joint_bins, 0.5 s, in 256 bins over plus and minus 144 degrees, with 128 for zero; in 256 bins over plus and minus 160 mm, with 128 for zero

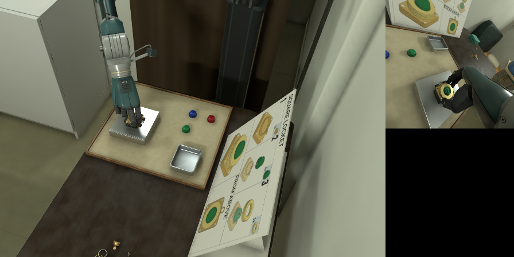R joints 46 46 -74 87 61 -36 -3, 547 -128 57, 0 -1 -100, 72 70 -1, 35, tips 15 22 124, 23 72 126, 6 71 125, -10 43 56, -22 41 51. Torso joints 773. Base. Camera 1157 337 901, -59 -25 -77, -44 90 4

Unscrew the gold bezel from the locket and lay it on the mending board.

133 122 129 112 160 111 71 53 128 128 128 128 128 128 128 128 128 128 128 128 128 128 128 129 128 128 128
